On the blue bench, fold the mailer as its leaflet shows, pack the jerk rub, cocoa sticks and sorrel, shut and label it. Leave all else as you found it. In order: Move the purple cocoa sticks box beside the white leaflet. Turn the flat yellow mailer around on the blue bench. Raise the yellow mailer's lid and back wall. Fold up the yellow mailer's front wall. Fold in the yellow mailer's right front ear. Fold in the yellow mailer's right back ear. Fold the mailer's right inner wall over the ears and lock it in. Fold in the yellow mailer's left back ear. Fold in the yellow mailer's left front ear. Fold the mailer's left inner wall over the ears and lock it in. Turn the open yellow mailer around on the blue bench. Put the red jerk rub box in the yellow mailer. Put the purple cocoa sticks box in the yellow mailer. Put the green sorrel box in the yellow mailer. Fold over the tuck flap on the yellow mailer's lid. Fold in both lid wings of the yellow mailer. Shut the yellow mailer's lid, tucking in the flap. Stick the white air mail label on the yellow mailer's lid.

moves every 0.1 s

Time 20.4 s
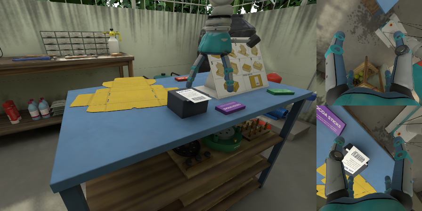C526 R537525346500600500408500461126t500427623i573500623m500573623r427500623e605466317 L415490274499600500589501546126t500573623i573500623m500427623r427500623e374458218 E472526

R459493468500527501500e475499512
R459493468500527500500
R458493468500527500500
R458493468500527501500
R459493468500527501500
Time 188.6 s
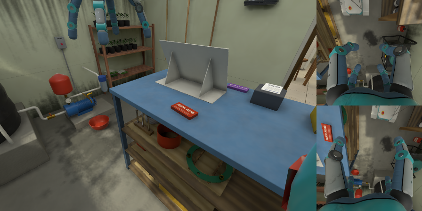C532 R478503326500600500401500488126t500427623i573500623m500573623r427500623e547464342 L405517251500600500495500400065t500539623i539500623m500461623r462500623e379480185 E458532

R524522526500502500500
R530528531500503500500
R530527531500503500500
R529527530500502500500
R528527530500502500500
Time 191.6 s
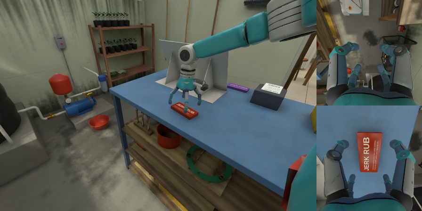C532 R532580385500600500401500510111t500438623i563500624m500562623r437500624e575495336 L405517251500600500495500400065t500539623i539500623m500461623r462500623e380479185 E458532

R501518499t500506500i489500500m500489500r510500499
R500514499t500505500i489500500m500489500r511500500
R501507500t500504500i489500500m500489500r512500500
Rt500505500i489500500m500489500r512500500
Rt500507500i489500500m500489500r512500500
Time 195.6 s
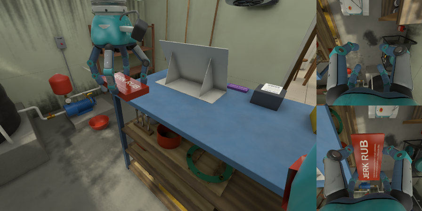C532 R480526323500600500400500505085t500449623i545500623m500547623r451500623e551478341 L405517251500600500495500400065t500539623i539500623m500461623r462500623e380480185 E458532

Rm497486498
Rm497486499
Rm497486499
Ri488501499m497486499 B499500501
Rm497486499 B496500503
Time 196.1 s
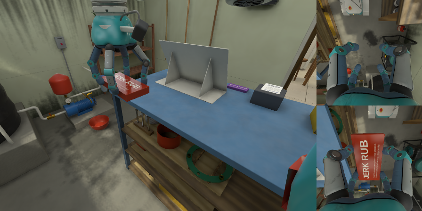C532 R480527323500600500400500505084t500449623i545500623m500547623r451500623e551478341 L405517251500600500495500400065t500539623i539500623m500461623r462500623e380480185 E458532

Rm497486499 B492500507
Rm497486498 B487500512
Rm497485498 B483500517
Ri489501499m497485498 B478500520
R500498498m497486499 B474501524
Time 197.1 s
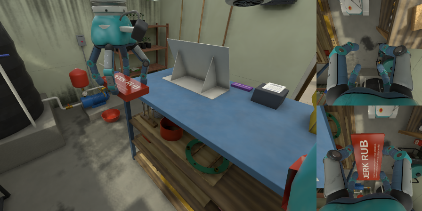C532 R480527322500600500400500505084t500449623i545500623m500546623r451500623e550478341 L405517251500600500495500400065t500539623i539500623m500461623r462500623e380480184 E458532

Rm496486499 B450502559
R500498498m496486499 B447502564
Rm496486499 B444502569
Rm496485498 L501499499500499500500 B441502573
Rm496485498 B439502577
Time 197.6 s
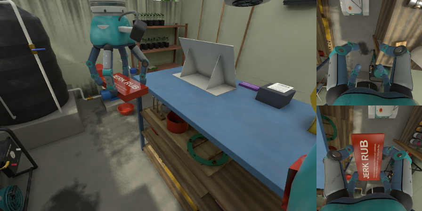C532 R480527322500600500400500505084t500449623i545500623m500547623r451500623e550478341 L405517251500600500495500400065t500539623i539500623m500461623r462500623e379480185 E458532

Rm496485498 B436502580
Rm496486498 B434502582
Rm496486498 B432502584
Rm496486499 L501498499 B431502585
Rm496486499 B429502586
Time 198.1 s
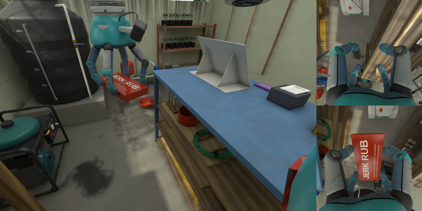C532 R480527322500600500400500505084t500449623i545500623m500546623r451500623e550478341 L405517251500600500495500400065t500539623i539500623m500461623r462500623e379480185 E458532

Ri490501499m496486499 B428502588
Rm496485498 B428503588
Rm496485498 B426503590
Rm496486498 L500499500 B426503591
Rm496486498 B425503590
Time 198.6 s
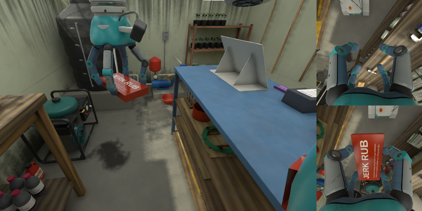C532 R480527322500600500400500505084t500449623i545500623m500546623r451500623e550478341 L405517250500600500495500400065t500539623i539500623m500461623r462500623e379480184 E458532

Rt499506500m496486499 B425504589
Rm496486499 B425504590
Rm496486499 B425504591
R500499500m496485498 B426504589
Ri490501499m495485498e501496501 B427505587
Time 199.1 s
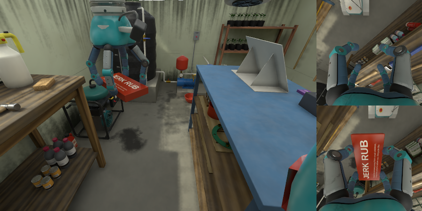C532 R480527322500600500400500505085t500449623i545500623m500547623r451500623e550478341 L405517250500600500495500400065t500539623i539500623m500461623r462500623e379480185 E458532

Ri490501499m495486498 B427505588
Rm495486498 B428505587
Rm495486498 B431506584
Rm495486499 B433507581
Rm495486499 B434506582
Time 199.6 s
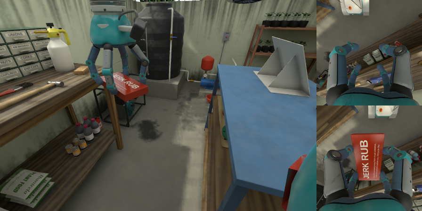C532 R480526322500600500400500505084t500449623i545500623m500546623r451500623e550477341 L405517250500600500495500400065t500539623i539500623m500461623r462500623e379480184 E458532

Rm495486499 B437507579
Rm495486498r515501499 B440508576
Rm495486498r515501499 B442508574
Rm495486498r515501499 B445509572
Rm495486499r515501499 B448509568
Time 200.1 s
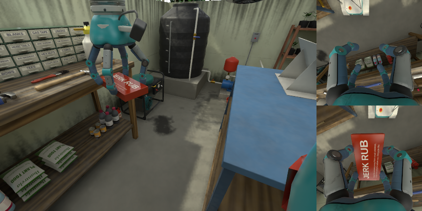C532 R480526322500600500400500505084t500449623i545500623m500546623r451500623e550477342 L405517250500600500495500400065t500539623i539500623m500461623r462500623e379480185 E458532

R500499501m495486499r515501499 B451510565
Rm495486499r515501499 L500499501 B455511562
Rm495486498r515501499 B460511559
Rm495486498r515501499 B464512556
Ri491501499m495486498r515501499 B467512552
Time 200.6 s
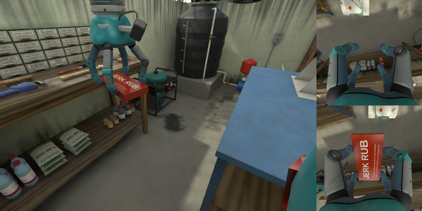C532 R480526322500600500400500505084t500449623i545500623m500546623r451500623e550477341 L405517251500600500495500400065t500539623i539500623m500461623r462500623e379480185 E458532

Rm495486499r515501499 B472513548
R502498499m495486499r515501499 B477514545
Rm495486499r515501499 B481514542
Rm495486499r515501499 B486515538
Rm495486499r515501499 L501499500 B491516531
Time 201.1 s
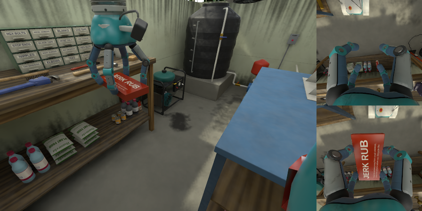C532 R480526322500600500400500505085t500449623i545500623m500547623r452500623e549477341 L405516251500600500495500400065t500539623i539500623m500461623r462500623e380479183 E458532

Rt499506500m495486499r515501499
Rt499506500i490501499m495486498r515501499
Rt499506500i490501499m495486498r515501499
Rt499506500i490501499m495486498r515501499
Rm495486499r515501499 L501498499500501501500
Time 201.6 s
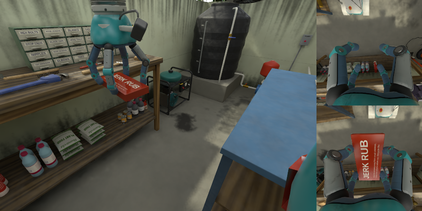C532 R480526322500600500400500505084t500449623i545500623m500547623r452500623e550477341 L405517251500600500495500400065t500539623i539500623m500461623r462500623e380480185 E458532

R501498500m495486499r515501499
Rm495486499r515501499 L500499500500500500500
Rm495486499r515501499
Rm495486499r515501499
Ri490501499m495486498r515501499
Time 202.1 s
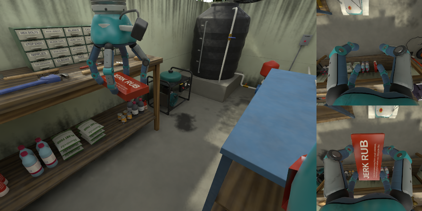C532 R480526322500600500400500505085t500449623i545500623m500547623r452500623e550477341 L405517251500600500495500400065t500539623i539500623m500461623r462500623e380479185 E458532

Ri490501499m495486498r515501499 B499500500
Ri490501499m495486498r515501499 B497500502
Rm495486499r515501499 B493500505
Rm495486499r515501499 B488500508
Rm495486499r515501499 B485500513
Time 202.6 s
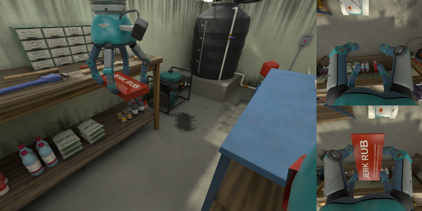C532 R480526322500600500400500505085t500449623i545500623m500547623r452500623e551477341 L405517251500600500495500400065t500539623i539500623m500461623r462500623e380479184 E458532

Rm495486499r515501499 B482500519
Rm495486499r515501499 B479500523
Rm495486499r515501499 B475500527
R501498498i490501499m495486498r515501499 L501498498 B472500532
Ri490501499m495486498r515501499 B468500537
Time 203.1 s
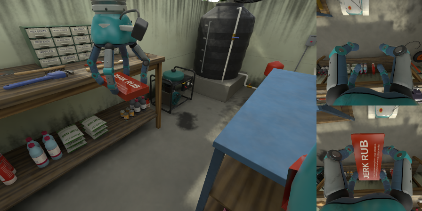C532 R480526322500600500400500505085t500449623i545500623m500547623r452500623e551477341 L405517251500600500495500400065t500539623i539500623m500461623r462500623e380479184 E458532

R500498499i490501499m495486498r515501499 B465500540
Rm495486499r515501499 B462500544
Rm495486499r515501499 B459500547
Rm495486499r515501499 L501499498 B455501549
R501498498m495486499r515501499 B452501552
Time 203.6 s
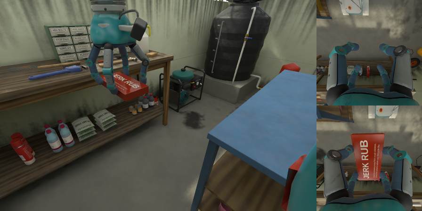C532 R480526322500600500400500505085t500449623i545500623m500547623r452500623e551477340 L405517251500600500495500400065t500539623i539500623m500461623r462500623e382479181 E458532

Rm495486499r515501499 B450501557
Rm495486499r515501499 B447501559
Ri490501499m495486498r515501499 B444501562
Ri490501499m495486498r515501499 L501498499 B442501565
R501498499i490501499m495486498r515501499 B440502566
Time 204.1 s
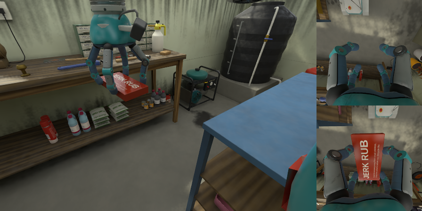C532 R480526322500600500400500505084t500449623i545500623m500547623r452500623e550477341 L405517250500600500495500400065t500539623i539500623m500461623r462500623e380479184 E458532

Rm495486499r515501499 B438502568
Rm495486499r515501499 B436501573
Rm495486499r515501499 B434501575
Rm495486499r515501499 B432502575
Ri490501500m495486499r515501499 B431501577
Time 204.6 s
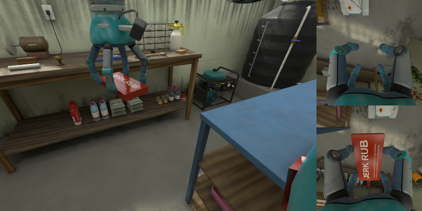C532 R480526322500600500400500505085t500449623i545500623m500547623r452500623e550477339 L405517250500600500495500400065t500539623i539500623m500461623r462500623e383480179 E458532

R500499500i490501500m495486499r515501499 B430501580
Ri490501499m495486498r515501499 B429501580
Ri490501499m495486498r515501499 L500499500 B428501581
Ri490501499m495486498r515501499 B427501582
Ri490501499m495486498r515501499 B426501583
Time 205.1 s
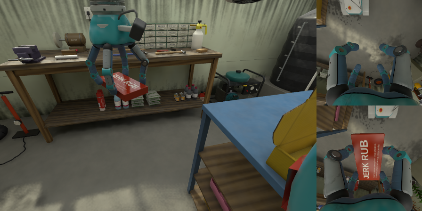C532 R480526322500600500400500505084t500449623i545500624m500547623r452500623e550477341 L405517250500600500495500400065t500539623i539500623m500461623r462500623e379480184 E458532

Ri490501499m495486499r515501499 B425501584
Ri490501499m495486499r515501499 L500499500 B424501584
Rt499506500i490501499m495486499r515501499 B424501584
Rt499506500i490501499m495486498r515501499 B424501584
Rt499506500i490501499m495486498r515501499 B423501584
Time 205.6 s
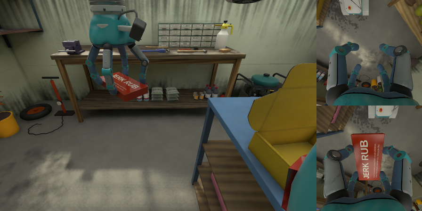C532 R480526322500600500400500505085t500449623i545500624m500547623r452500623e550477339 L405517250500600500495500400065t500539623i539500623m500461623r462500623e383480179 E458532

Rt499506500i490501499m495486498r515501499 B423501584
Rt499506500i490501499m495486499r515501499 B423501584
Rt499506500i490501499m495486499r515501499 B423501583
Rt499506500i490501499m495486499r515501499 B424502582
Rt499506500i490501499m495486498r515501499 B424501583
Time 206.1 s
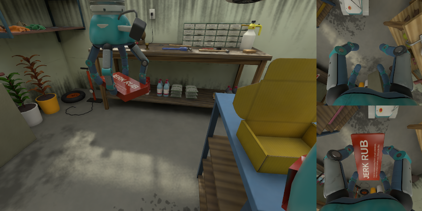C532 R480526322500600500400500505085t500449623i545500624m500547623r452500623e550477341 L405517250500600500495500400065t500539623i539500623m500461623r462500623e379480184 E458532

Rt499506500i490501499m495486498r515501499 B425502582
Rt499506500i490501499m495486498r515501499 B427502580
Rt499506500i490501499m495486499r515501499 B428503579
Rt499506500i490501499m495486499r515501499 B429503579
Rt499506500i490501499m495486499r515501499 B430503578
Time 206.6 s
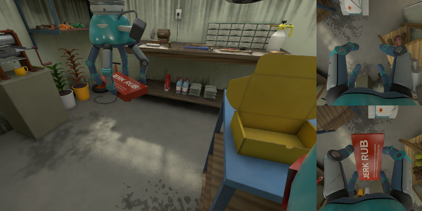C532 R480526322500600500400500505085t500449623i545500624m500547623r452500623e550477341 L405517250500600500495500400065t500539623i539500623m500461623r462500623e379480184 E458532

Rt499506500i490501499m495486498r515501499 B432504575
Rt499506500i490501499m495486498r515501499 B434504574
Rt499506500i490501499m495486498r515501499 B435504573
Rt499506500i490501499m495486499r515501499 B438504571
Rt499506500i490501499m495486499r515501499 B441505569
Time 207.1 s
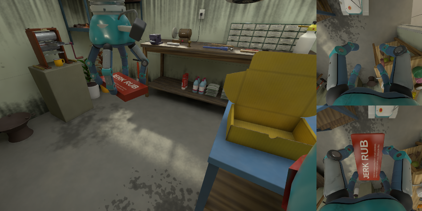C532 R480526322500600500400500505084t500449623i545500624m500547623r452500623e549477342 L405517250500600500495500400065t500539623i539500623m500461623r462500623e379480185 E458532

Rt499506500i490501499m495486499r515501499 B444506567
Rt499506500i490501499m495486498r515501499 B446506566
Rt499506500i490501499m495486498r515501499 B449506563
Rt499506500i490501499m495486498r515501499 B453507560
Rt499506500i490501499m495486499r515501499 B457507558
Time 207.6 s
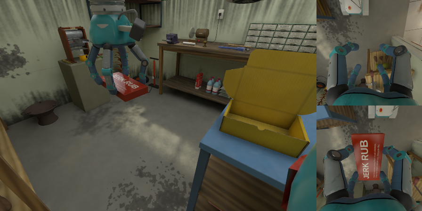C532 R480526322500600500400500505084t500449623i545500624m500547623r452500623e549477342 L405516250500600500495500400065t500539623i539500623m500461623r462500623e379480185 E458532

Rt499506500i490501499m495486499r515501499 L500499501 B460507557
R500499501t499506500i490501499m495486499r515501499 B463508555
Rt499506500i490501499m495486498r515501499 B467508552
Rt499506500i490501499m495486498r515501499 B471509549
Rt499506500i490501499m495486498r515501499 B475509546
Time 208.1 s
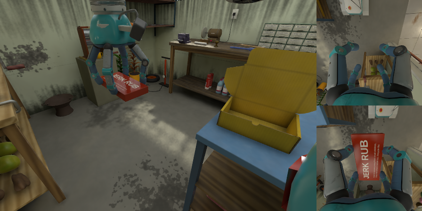C532 R480526322500600500400500505084t500449623i545500624m500547623r452500623e550477341 L405516250500600500495500400065t500539623i539500623m500461623r462500623e379479184 E458532

Rt499506500i490501499m495486499r515501499 B478509544
Rt499506500i490501499m495486499r515501499 B481510542
Rt499506500i490501499m495486499r515501499 B486510538
R501498499t499506500i490501499m495486498r515501499 L501499500 B490511532
Rt499506500i490501499m495486498r515501499 B493512522
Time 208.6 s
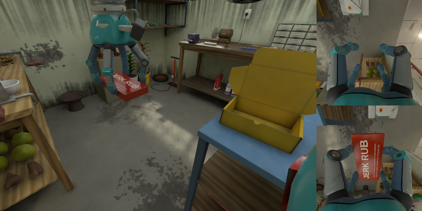C532 R480526322500600500400500505085t500449623i545500624m500547623r452500623e550477342 L405516251500600500495500400065t500539623i539500623m500461623r462500623e379480185 E458532

Rt499506500i490501499m495486498r515501499
R503498500t499506500i490501499m495486499r515501499 L502498500
R502498499t499506500i490501499m495486499r515501499
Rt499506500i490501499m495486499r515501499
Rt499506500i490501499m495486498r515501499
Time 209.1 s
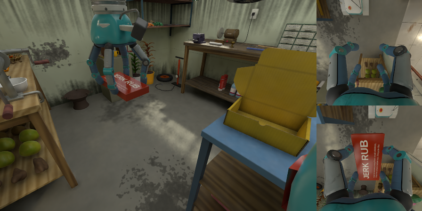C532 R480526322500600500400500505085t500449623i545500624m500547623r452500623e550477341 L405517251500600500495500400065t500539623i539500623m500461623r462500623e380479185 E458532

Rt499506500i490501499m495486498r515501499
Rt499506500i490501499m495486498r515501499
Rt499506500i490501499m495486499r515501499
Rt499506500i490501499m495486499r515501499
Rt499506500i490501499m495486499r515501499
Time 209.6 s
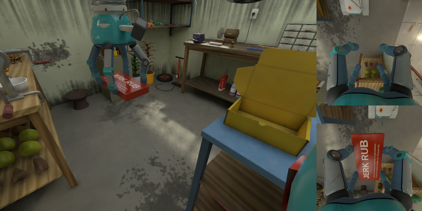C532 R480526323500600500400500505084t500449623i545500624m500547623r452500623e550477341 L405517251500600500495500400065t500539623i539500623m500461623r462500623e380479185 E458532

Rt499506500i490501499m495486498r515501499 B500500499
Rt499506500i490501499m495486498r515501499 B500500494
Rt499506500i490501499m495486498r515501499 B499500483
Rt499506500i490501499m495486499r515501499 B499500467
R503498499t499506500i490501499m495486499r515501499 L502498500 B498499455
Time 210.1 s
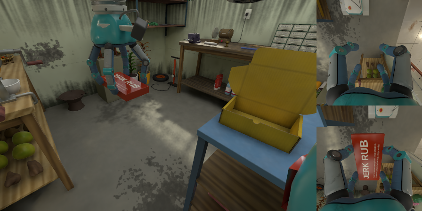C532 R480526322500600500400500505084t500449623i545500624m500547623r452500623e552477340 L405517251500600500495500400065t500539623i539500623m500461623r462500623e379479187 E458532

Rt499506500i490501499m495486499r515501499 B498498446
Rt499506500i490501499m495486498r515501499 B497496438
R500499501t499506500i490501499m495486498r515501499 L500500501 B497495431
Rt499506500i490501499m495486498r515501499 B497493425
Rt499506500i490501499m495486499r515501499 B497490424
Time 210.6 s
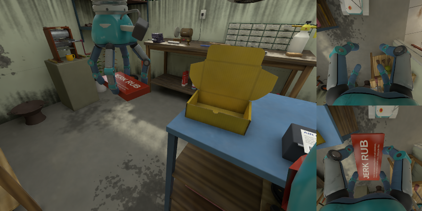C532 R481526323500600500400500505084t500449623i545500624m500546623r452500623e551477342 L405517251500600500495500400065t500539623i539500623m500461623r462500623e379480186 E458532

Rt499506500i490501499m495486499r515501499 B497487423
R500499500t499506500i490501499m495486499r515501499 B497485423
Rt499506500i490501499m495486498r515501499 B497483427
Rt499506500i490501499m495486498r515501499 B498480432
Rt499506500i490501499m495486498r515501499 B500478436
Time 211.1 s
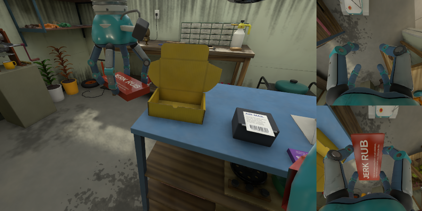C532 R481526323500600500400500505084t500449623i545500624m500546623r452500623e551477342 L405517251500600500495500400065t500539623i539500623m500461623r462500623e379480186 E458532

Rt499506500i490501499m495486498r515501499 B501476447
Rt499506500i490501499m495486499r515501499 L500499501 B502474464
R499498499t499506500i490501499m495486499r515501499 B502473479
Rt499506500i490501499m495486499r515501499 B502471494
Rt499506500i490501499m495486498r515501499 L501498498
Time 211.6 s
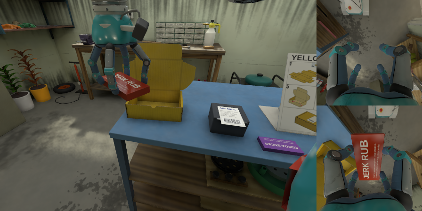C532 R481526323500600500400500505085t500449623i545500624m500547623r452500623e551477341 L405517251500600500495500400065t500539623i539500623m500461623r462500623e380480185 E458532

R500498499t499506500i490501499m495486498r515501499 L501498498
Rt499506500i490501499m495486498r515501499
Rt499506500i490501499m495486499r515501499
Rt499506500i490501499m495486499r515501499
Rt499506500i490501499m495486499r515501499
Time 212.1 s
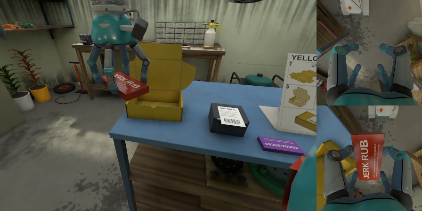C532 R480526323500600500400500505085t500449623i545500624m500547623r452500623e551477341 L405517251500600500495500400065t500539623i539500623m500461623r462500623e380479185 E458532

Rt499506500i490501499m495486498r515501499
Rt499506500i490501499m495486498r515501499
Rt499506500i490501499m495486498r515501499
Rt499506500i490501499m495486499r515501499 B500500499
Rt499506500i490501499m495486499r515501499 B502500495
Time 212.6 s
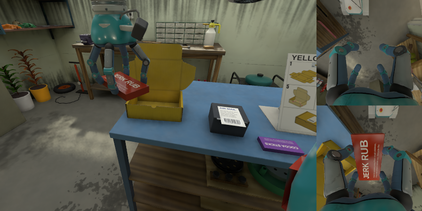C532 R480526323500600500400500505084t500449623i545500624m500546623r452500623e551477341 L405517251500600500495500400065t500539623i539500623m500461623r462500623e380479185 E458532

Rt499506500i490501499m495486499r515501499 B507500485
Rt499506500i490501499m495486498r515501499 B513499475
Rt499506500i490501499m495486498r515501499 B517499468
R500500502t499506500i490501499m495486498r515501499 B521498461
Rt499506500i490501499m495486499r515501499 L500499501 B524497453
